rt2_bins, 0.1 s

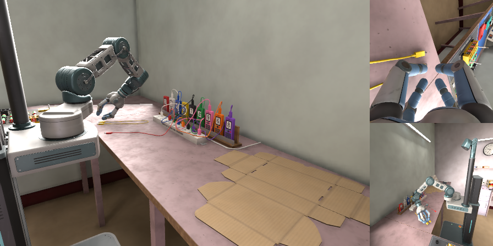R 322 457 47, -63 33 -70, -12 86 50, 32, tips 0 -25 157, 26 0 158, 0 26 157, -26 0 158. Base. Camera -42 -921 416, 54 79 -30, 83 -56 1

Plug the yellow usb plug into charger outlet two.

0 128 127 124 131 131 128 204 128 128 128 128 128 128 128 128 128 128 128 128 128 128 128
